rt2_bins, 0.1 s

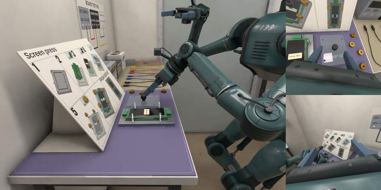R 438 -96 343, 76 65 -7, 65 -75 13, 110. L 547 87 65, 67 -23 -71, -33 -94 -1, 68. Base. Camera 543 748 304, 5 -93 -37, -100 -4 -4

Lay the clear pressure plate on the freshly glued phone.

0 128 128 128 128 128 128 0 129 127 127 128 128 128 97 128 128 128
